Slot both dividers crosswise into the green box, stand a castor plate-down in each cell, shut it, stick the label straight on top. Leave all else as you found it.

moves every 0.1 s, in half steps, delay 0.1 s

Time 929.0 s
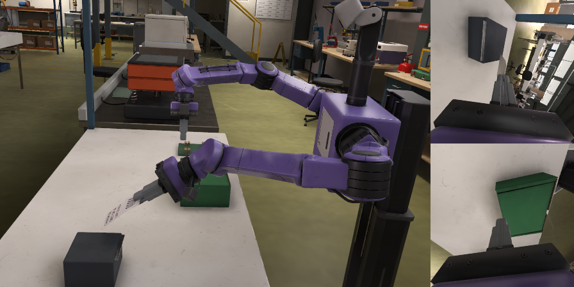C520 R476620579503596472600500509000e548567634 L457620466416553494447415496000e577580429

L558502641500498500500
L558502641
L558504641e437454549
L558504641
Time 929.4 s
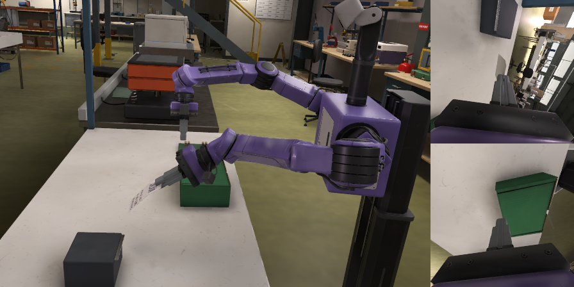C520 R476620579503596472600500509000e548567634 L467620488416553493447415496000e570574433

L558502641
L560502641
L560502641
L558504641e429450612
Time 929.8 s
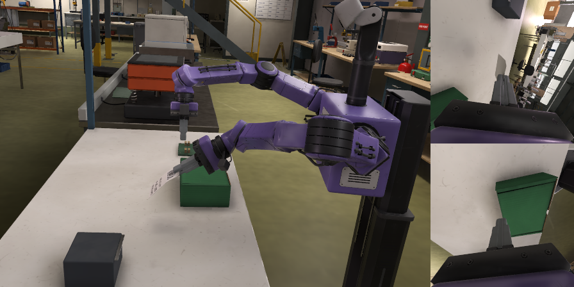C520 R476620579503596472600500509000e548567634 L477620511416553493447415496000e559565444

L558504641500500500500e434456623
L558504641e440462632
L559502639e451466640
L559502637e463470642
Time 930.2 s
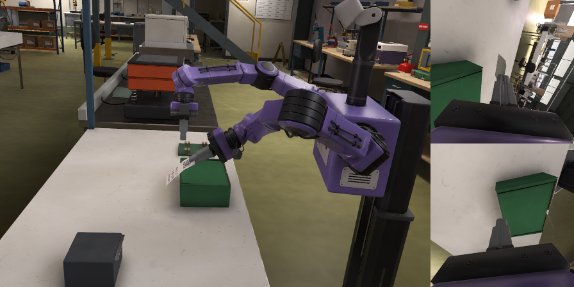C520 R476620579503596472600500509000e548567634 L486621534415553492447415496000e548557464

L556502633e474478638
L549502613e484486621
L538502589500500500500e491492596
L524502554
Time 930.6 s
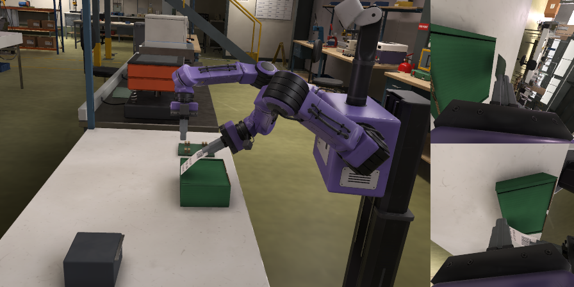C520 R476620579503596472600500509000e548567634 L496621556415553492447415496000e543553486

L512500526
L505500507
hold
L500500500
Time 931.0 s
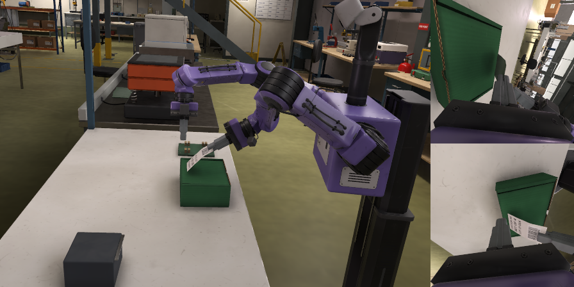C520 R476620579503596472600500509000e548567634 L499622563415553492447415496000e542552494

hold
L498508500
L499524496
L505538495
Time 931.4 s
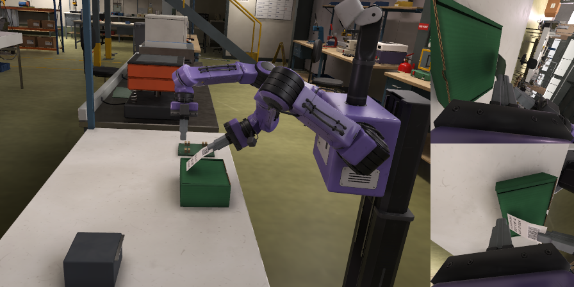C520 R476620579503596472600500509000e548567634 L499622563415553492447415496000e542552494

L517544497
R508506491508500501500 L526546500e492516523
R518518475522500502500 L530548503e492518527
R531534456534500503500 L528550502e490520527
